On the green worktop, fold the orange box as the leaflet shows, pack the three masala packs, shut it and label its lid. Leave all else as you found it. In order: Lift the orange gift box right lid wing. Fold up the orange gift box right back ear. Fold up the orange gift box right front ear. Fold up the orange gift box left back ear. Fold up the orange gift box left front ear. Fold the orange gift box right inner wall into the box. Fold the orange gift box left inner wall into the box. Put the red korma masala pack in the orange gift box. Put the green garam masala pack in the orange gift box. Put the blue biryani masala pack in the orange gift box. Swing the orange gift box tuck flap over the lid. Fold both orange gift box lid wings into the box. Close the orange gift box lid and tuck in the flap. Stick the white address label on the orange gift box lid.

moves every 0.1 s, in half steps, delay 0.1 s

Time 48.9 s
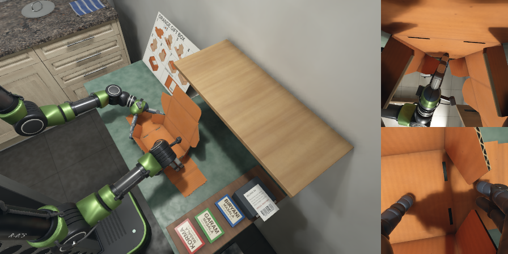C558 R481726344528596510558491419086t500447645i512550647m488550646e413666265 L453721381553543427581500559126t500592635i512407636m488399630e350666356

Lt499498501i500513507m498510507
Lt498499500i500514507m498510507
Rt500492500 Lt498498501i500516507m497507505
Rt500493500 Lt498496502i500515506m497503502
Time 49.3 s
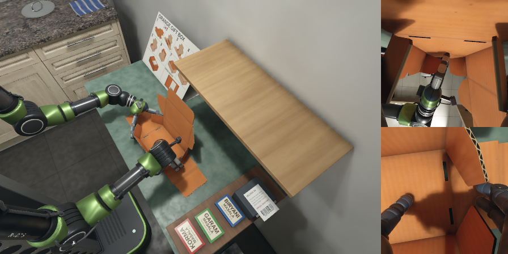C558 R481726344528596510558491419086t500447645i512550647m488550646e413666265 L453721381553544427581500558126t500590636i512417642m488405635e350666356

hold
Rt500494500
Lm500503502
Rt500495500 Lm500505504
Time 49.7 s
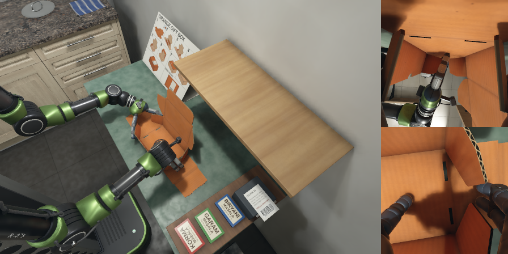C558 R481726344528596510558491419086t500447646i512550647m488550646e413666265 L453721380553544427581500559126t500589637i512420643m488407636e350666356

Lm500507504
Rt500496499 Lm500506504
hold
Lm500504503
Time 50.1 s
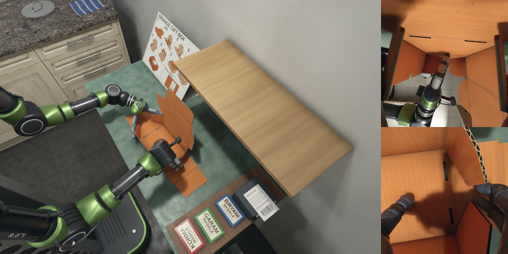C558 R481726345528596510558491419086t500447646i512550647m488550646e413666265 L453721380553544427581500559126t500589637i512421643m488411639e350666356

Rt500497500
hold
hold
Ri500498500m500497500
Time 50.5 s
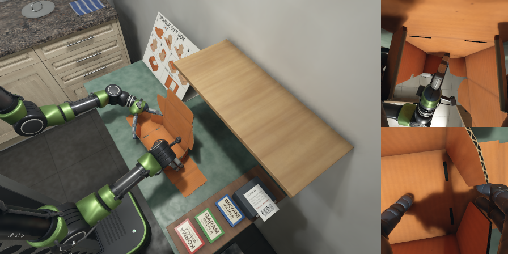C558 R481726345528596510558491419086t500447645i512550647m488550646e413666265 L453721381553544427581500558126t500589637i512422644m488412640e350666356

Ri500484500m500485500
Ri500490502m500491502
Ri500485500m500486500
Ri500485498m500487499
Ri500485498m500486499
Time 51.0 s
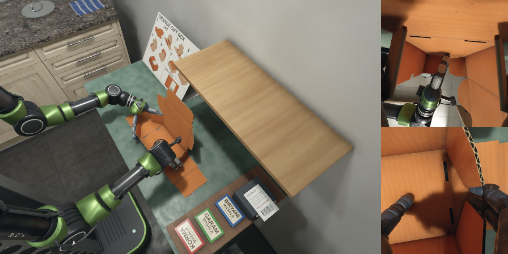C558 R481726345528596510558491419076t500447645i512540648m488541647e413666265 L453721381553544427581500558126t500589637i512422644m488413640e350666356

Ri500487499m500488499
Ri500489499m500489499
Ri500489499m500489499
Ri500489499m500489499
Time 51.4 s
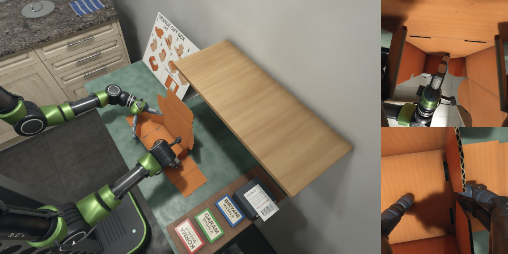C558 R481726345528596510558491419059t500447645i512523646m488525646e413666265 L453721381553544427581500559126t500589637i512422644m488413640e350666356

Ri500489498m500489498
Ri500489498m500489498
Ri500489497m500488497
Ri500489497m500489497
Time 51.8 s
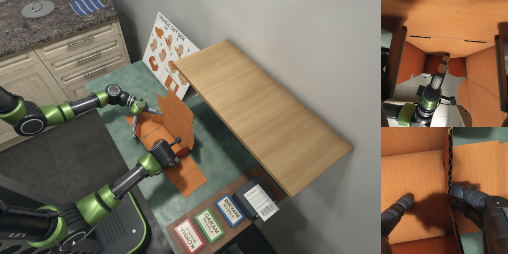C558 R481726345528596510558491419047t500447645i512511645m488513645e413666265 L453721381553544427581500559126t500589637i512422644m488413640e350666356

R496510495t500498500 Lt500496502i500501501m500516507
R496506495i500492496m500493497 Lt500491504i500505502m500520508
R496504495i500492496m500493497 Lt500487506i500509503m500520508
Ri500493496m500493497 Lt500488506i500510504m500513505
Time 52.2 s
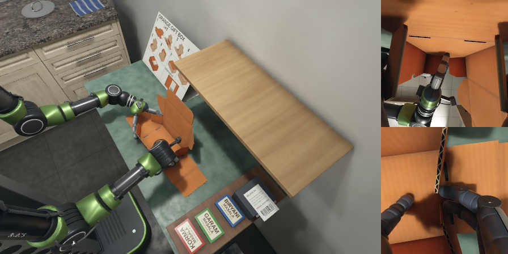C558 R481726345528596510558491419038t500447645i512501642m488503642e413666265 L453721381553544427581500559126t500587637i512422644m488419643e350666356

Ri500496498m500494497 Lt500489506i500510504m500508504
Ri500501501m500495499 L502504495t500490505i500511504m500508503
R500496494i500506503m500497499 Lt500482509i500521505m500518502
R503480488i500507504m500504502 Li500521504
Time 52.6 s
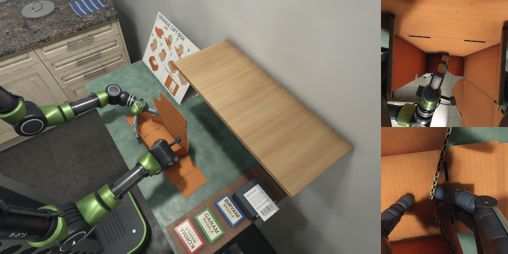C558 R481726344528596509558490419033t500447645i512496639m488498640e413666265 L453721381553544427581500559126t500579642i512427646m488426646e350666356

R509458485i500507503m500506502 Li500520504m500514501
R509434485i500502501m500506502
R508416488i500499499m500502500 Lm500511502
R505420491m500499499 Lt500485506
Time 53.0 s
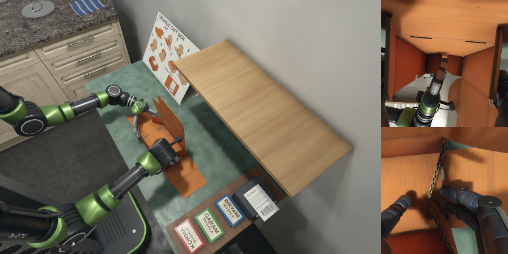C558 R482720342528596508558489420040t500446645i512503643m488503643e413666265 L453721380553544427581500559126t500578644i512430646m488431645e350666356

R504448494i500498499m500498499
hold
Rm500498500
Rm500499500
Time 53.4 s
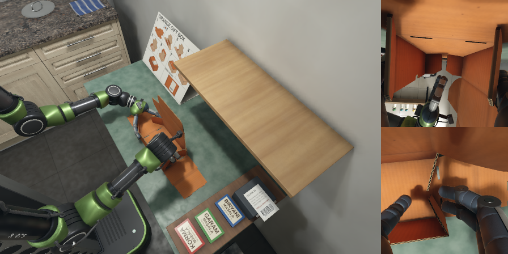C558 R483710341529596508558489420039t500446645i512501642m488502642e413666265 L453721380553544427581500559126t500579644i512430646m488431645e350666356

L499500498500500500500
Lt500486505i500520504
hold
hold
hold
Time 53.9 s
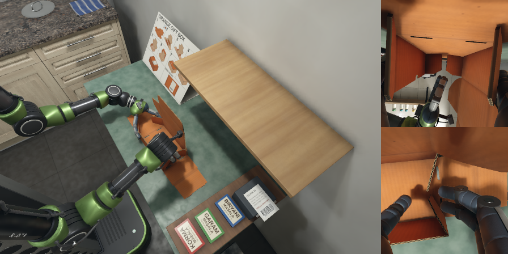C558 R483710341528596508558489420038t500446645i512501642m488501642e414666265 L453721380553544428581500559126t500579643i512430646m488431645e350666355

R498482496 L500502500
R500470494 L502506499498502501500
R500472494
R500484496 Lt500487505i500521504
L500506500
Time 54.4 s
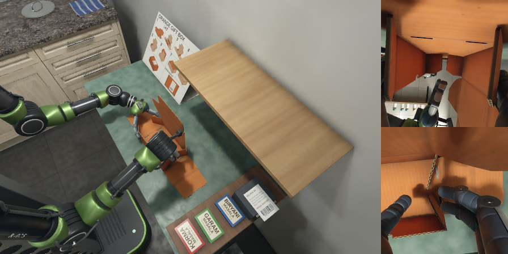C558 R483706341529595508558489420038t500446645i512501642m488501642e414666266 L453721380553544427581500558126t500579643i512430646m488431645e350666356

hold
hold
R501498487512496493500t500508497i500511497m500511497
R504492472524492485500t500521486i500529490m500529490
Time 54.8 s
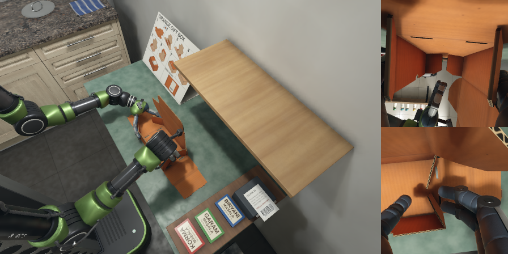C558 R483706341529596508558489420038t500446645i512501642m488501642e414666266 L453721380553544427581500558126t500579643i512431646m488431645e350666356

R511488465533490480500t500519486
R519484468536490476500
R527484478535492474500t500505495i500510497m500510497
R531482487534494473500m500504498
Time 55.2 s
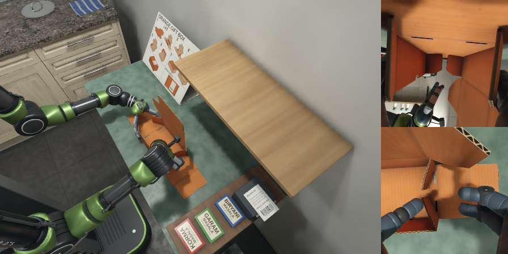C558 R485704336537589525562497422044t500466632i512527632m488527632e406666259 L453721380552544427581500558126t500579643i512431646m488431645e351666356

R534480494534494473500i500502499
R535480500534494473500
R535480505534494473500
R534482508530494474500
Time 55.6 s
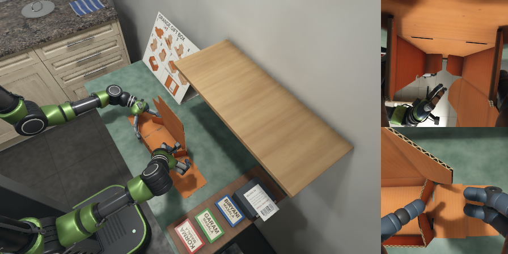C558 R492700335549575545565503424045t500468630i512531631m488530631e400666256 L453721380552544427581500558126t500579643i512431646m488431645e351666356

R538486508521496483500
R542494508
R551496509503500497500
R552500511
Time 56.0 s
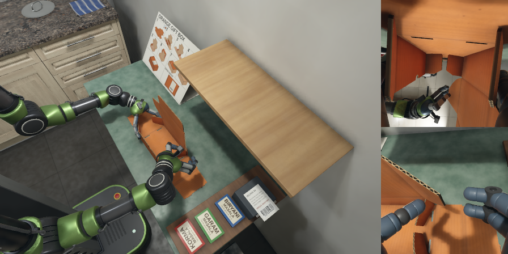C558 R498697337555562556568506426045t500468630i512531631m488531631e401666257 L453721380552544427581500558126t500579643i512431646m488431645e351666356

R551498513
R545498518t500500499
R530498514
hold
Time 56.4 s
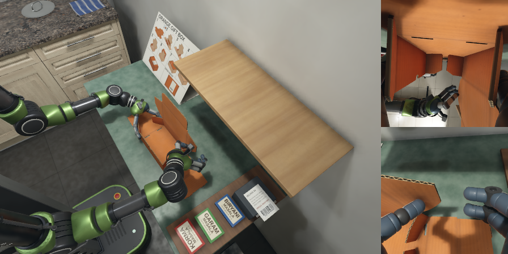C558 R507697339556561556568506426046t500468630i512531631m488531631e409666261 L454721380553544427581500559126t500579643i512431647m488431645e351666356

R503500503
hold
hold
R467500479
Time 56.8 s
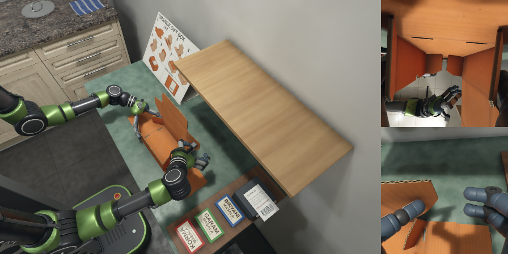C558 R509697340556561556567506426045t500468629i512531631m488531631e411666262 L454721380553544427581500559126t500579643i512431647m488431645e351666356

R442504461498500501500
R448522455491496510500t500500501
R477542460483494520500
R501558467475492528500
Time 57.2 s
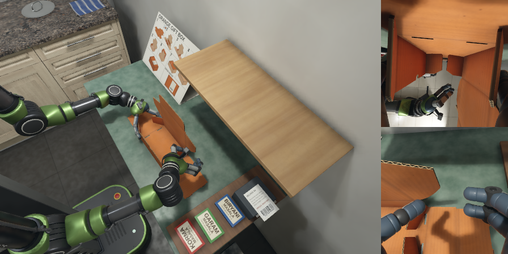C558 R502699335553565555568506427046t500468629i512531631m488531631e404666259 L454721380553544427581500559126t500580643i512431647m488432645e351666356

R510562467470492532500
R510560467471490534500
R508558466471492534500
R507556465470492532500
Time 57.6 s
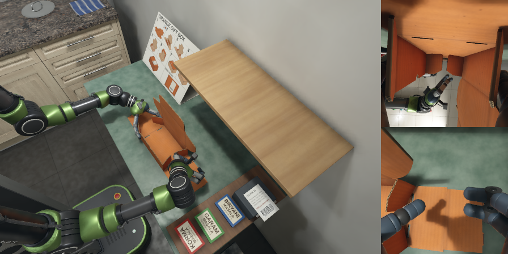C558 R503711329536582545571507430046t500468630i512531631m488531631e412666262 L454721380553544427581500558126t500580643i512431647m488432645e351666356

R505554465470490532500
R505550465470490532500
R503546466470490532500
R504540468470492532500
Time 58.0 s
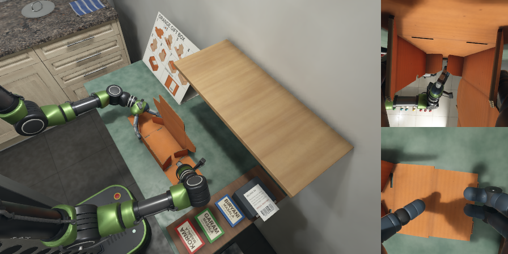C558 R504721322517594531574509433046t500468630i512531631m488531631e424665266 L454721380553544427581500558126t500580643i512431647m488432645e351666356

R502536469472492531500
R500530470473490533500
R499522472476488532500
R499512481483490522500
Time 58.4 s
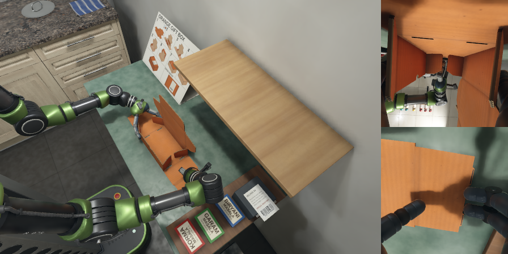C558 R503727316496599515575512435046t500468630i512531631m488531631e436661270 L454721380553544427581500558126t500580643i512431647m488432645e351666356

R498504490
hold
hold
hold
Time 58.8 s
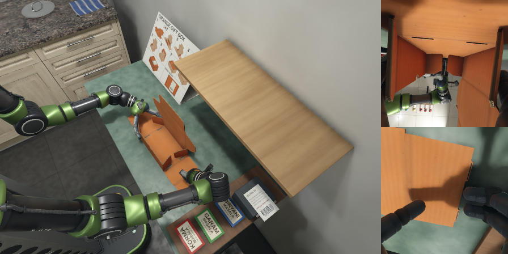C558 R503729314489599509577514437046t500468630i512531631m488531631e442659272 L454721380553544427581500559126t500580643i512431647m488432645e350666356

R486500502500504500500 L490504508500504500500
R474500505500508500500 L484504518500506500500
R461500506500512500500 L478504525500508500500
R461498506500512500500 L474504526
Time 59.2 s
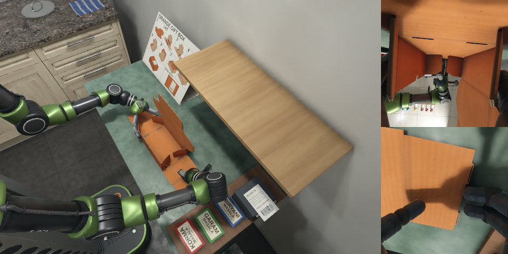C558 R501729315489599509575514435046t500468630i512531631m488531631e440660271 L452721382551543426582501557126t500580643i512432647m488432645e351666357

R469498504 L480504519502504499500
L488504512
hold
hold
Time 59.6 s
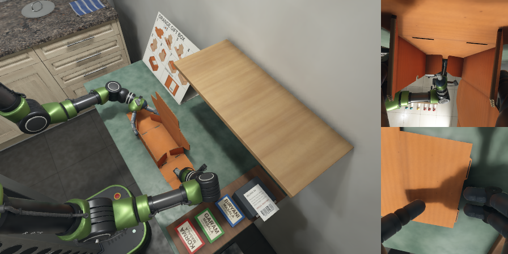C558 R496729315490599510572514432046t500468630i512531631m488531631e434662270 L450721384549544425583500555126t500580643i512432647m488432645e352666358

hold
R502504499
R502512499
R504518498
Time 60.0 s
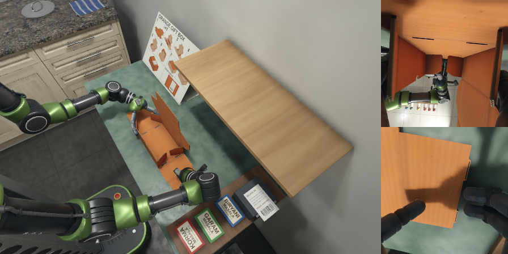C558 R496729315489599510572515432046t500468630i512531631m488531631e434662270 L450721384549544425583500555126t500580643i512432647m488432645e352666358

R502518499499498498500
R499512503
R494506507
R491504510
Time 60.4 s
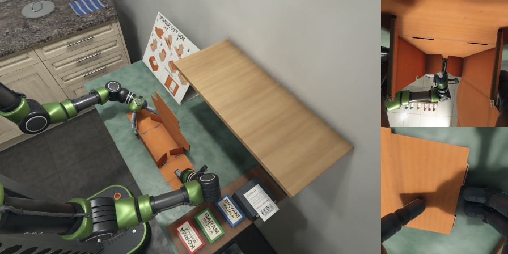C558 R497732315490599509572514432045t500468630i512530630m488530630e435662270 L450721384549544425584500555126t500580643i512432647m488432645e352666358

R489502511m500501501
R488502512501500502500i500501501
R489502511503500501500
R490498508513500499500
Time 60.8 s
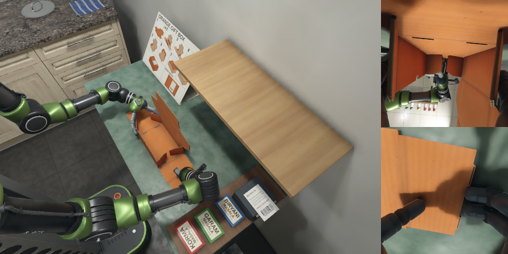C558 R496732317490599509572513432047t500468630i512532630m488531630e435662270 L450721384549544425584500555126t500580643i512432647m488432645e352666358

R491496504523498499500i500498501
R494492500530498498500
R493490499533496497500i500496500
R495490498533496497500i500495499
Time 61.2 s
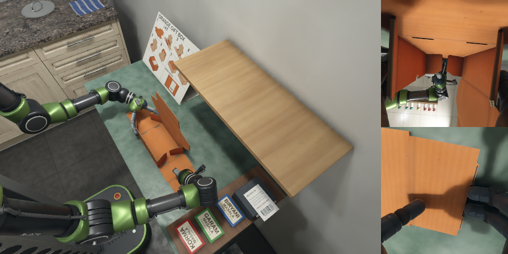C558 R496730318492597522573521435048t500468630i512535632m488531631e433662269 L450721385549544425583500555126t500580643i512432647m488432645e352666358

R495488498533496495500i500494499
R495488498534496494500i500493498
R493490499534494494500
R493490499534492492500i500493498
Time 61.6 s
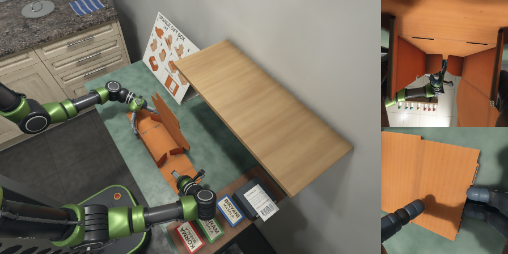C558 R496729317494592538575530441048t500468630i512534632m488532631e430663266 L450721385549544425583500555126t500580643i512432647m488432645e352666358

R493490499534492492500i500492499
R493490499536492492500i500492499
R493492499534496492500
R494496502524510494500
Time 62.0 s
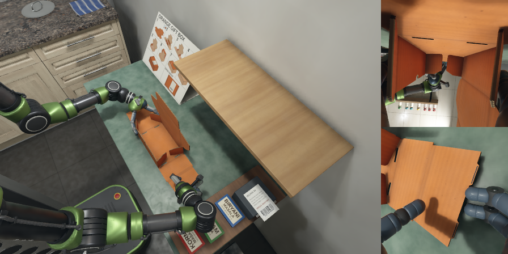C558 R495727317496581558579538452047t500468630i512532631m488532631e429664264 L450721385549544425584500555126t500580643i512432647m488432645e352666358

R494498507512526497500
R496498510504536498500i500493499
R497498512502542499500
R497498514502542499500
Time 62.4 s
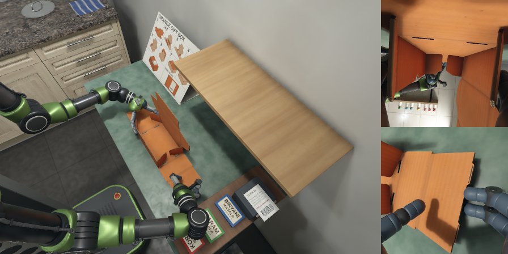C558 R496726318507577564572540443046t500468630i512531631m488532631e424665262 L450721385549544425584500555126t500580643i512432647m488432645e352666358

R497498512502544499500
R497498512502544499500i500494499
R497498512500544500500
R497498514500542500500
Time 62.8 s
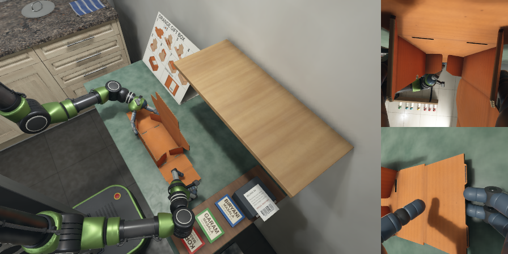C558 R497726320524576560555540427046t500468630i512530631m488532631e412666261 L450721385549544425584500555126t500580643i512432647m488432645e352666358

R497498514502540499500i500495499
R497494512502528499500i500495498
R495488513503514501500
R492488512502492504500
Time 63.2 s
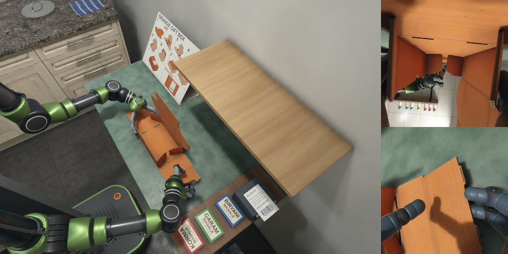C558 R497726321535577554539540417046t500468630i512531631m488532631e403666259 L450721385549544425584500555126t500580643i512432647m488432645e352666358

R488492512501476508500
R485494511501466513500
R483494511501462513500i500493499m500499499
R481486512501466513500
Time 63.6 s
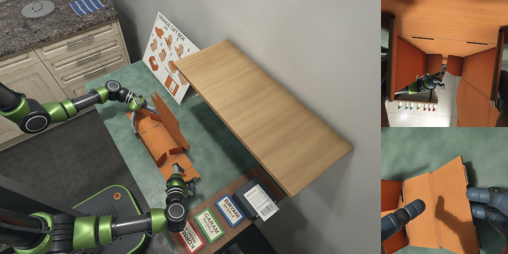C558 R496723323525578558547542422048t500468630i512534629m488532631e407666260 L449721385549544425583500555126t500580643i512432647m488432645e352666359

R481476517500474511500i500490500m500498499
R477458523501484508500
R474444531i500490501
R474428535501496502500i500494501
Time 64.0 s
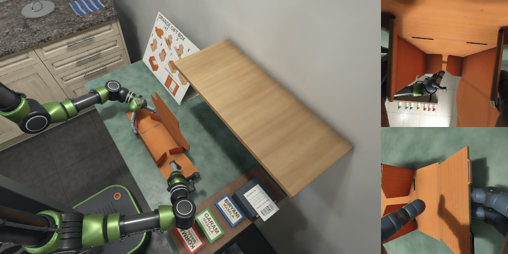C558 R493718326513579561555545430044t500468630i512528629m488531630e413666261 L449721385549544425583500555126t500580643i512432647m488432645e352666359

R470424541i500497501m500501500
R464428548i500499501
R463436550i500501500
R472458538i500502500
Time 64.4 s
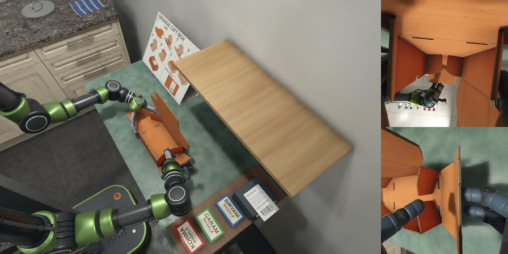C558 R488707332512579560555545430043t500468630i512525631m488531630e409666261 L449721385549544425583500555126t500580643i512432647m488432645e352666358

R484480518i500502500
Ri500502500
Ri500502499
R499498498
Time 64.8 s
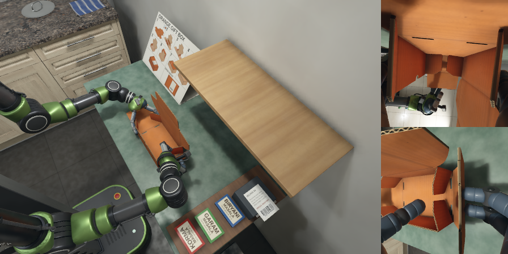C558 R485702337512579561555545430045t500468630i512529631m488531630e407666260 L450721385549544425584500555126t500580643i512432647m488432645e352666358

Ri500501499 L499498498500500500500
hold
hold
Rm500499500 L499500498m500509501
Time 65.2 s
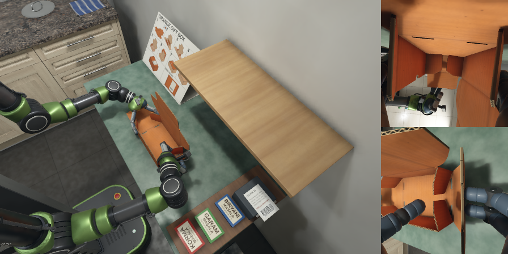C558 R485702337512578561555546430046t500468630i512531630m488532630e407666260 L450721385549544425584501555126t500580643i512432647m488432645e352666358

hold
Lt500493503i500511503m500505501
Lt500499500i500501500m500500501
Lt500501499i500499500m500499500
Lt500502498i500497500m500497500
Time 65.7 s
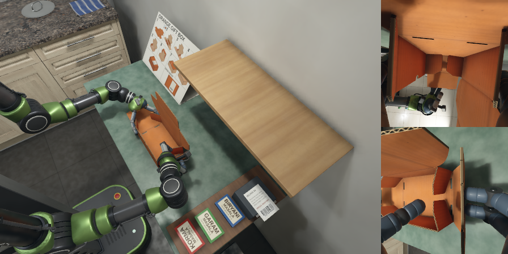C558 R485702337512578561555546430046t500468630i512531630m488531630e407666260 L450721385549544425584501555126t500581642i512431646m488431645e352666358

Lt500503498i500497500m500497500
Rm500499501 Lt500503498i500493499m500497502
Lt500503499i500493498m500492499
Li500494497m500493498
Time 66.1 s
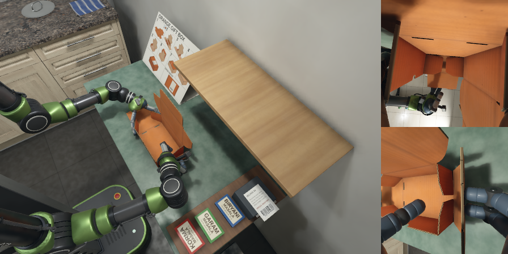C558 R485702337512578561555546430046t500468630i512531630m488531631e407666260 L450721385549544425584501555126t500586639i512423645m488423644e352666358

R489494511m500499500 Li500502501m500499500
R474482535 Lt500496502i500505502m500505502
R456474560
R447474575
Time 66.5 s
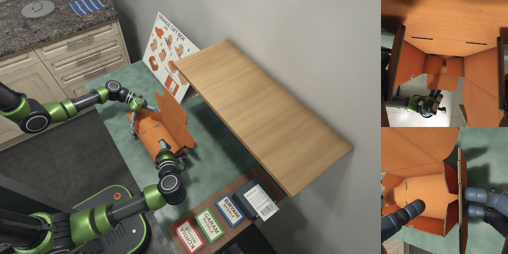C558 R483700340512579561555546430046t500468630i512531630m488531631e406666260 L450721385549544425584500555126t500588638i512423645m488419643e352666358

R460482554502496499500m500499499
R494490500504490500500
R529502451504488500500
R547514426503488501500
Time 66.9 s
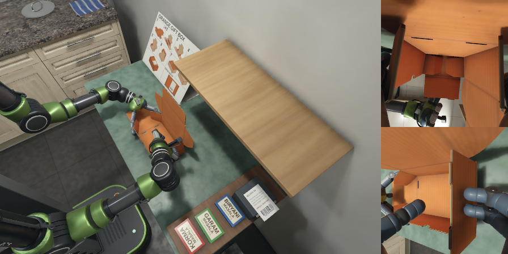C558 R477697348511578561557545432046t500468630i512531630m488531631e406666259 L449721385549544425584500555126t500587639i512424645m488420643e352666358

R547526426
R542532435
R536534441500498500500
R536528446500496500500m500501500
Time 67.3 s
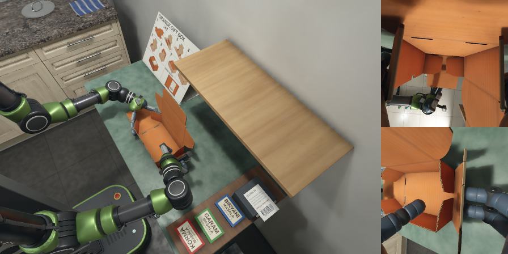C558 R485701336507577563560547436046t500468630i512531630m488530630e410666261 L450721385549544425584500555126t500586639i512424645m488420643e352666358

R540518446500494500500 Lt500498501m500504502
R549504442500490500500
R557494439501486502500
R558488437501486502500
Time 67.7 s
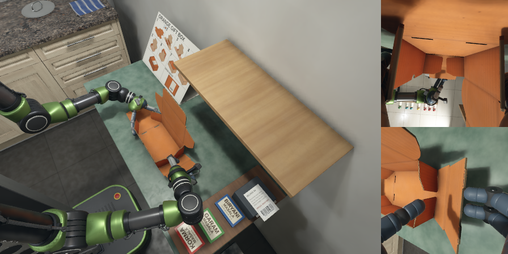C558 R494705325504577564563548439046t500468630i512531630m488531630e416666262 L450721385549544425584500555126t500587639i512425646m488421644e352666358

R548488445501488502500
R529492466
hold
hold
